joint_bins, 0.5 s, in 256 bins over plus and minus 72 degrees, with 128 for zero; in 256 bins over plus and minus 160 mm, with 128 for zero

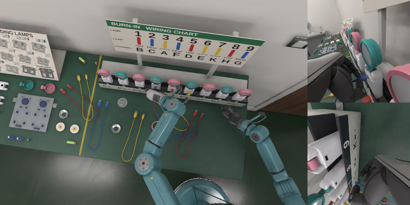R joints 43 2 -36 74 48 -45 153, 628 78 123, 58 80 15, 7 13 -99, 12, tips 17 28 106, 17 66 108, 6 44 74. L joints 64 39 -52 73 13 -87 120, 660 440 134, 50 4 -87, -2 -100 -6, 0, tips 16 -36 106, 18 -57 109, 7 -45 63. Torso joints 298. Base. Camera 291 400 1357, 24 3 -97, 14 -99 1

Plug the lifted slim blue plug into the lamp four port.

128 128 128 128 128 128 128 32 128 128 128 128 128 128 128 128 128 130 123 130 121 128 124 132 1 128 128 128 128 128 128 128 128 128 128 128 128 128
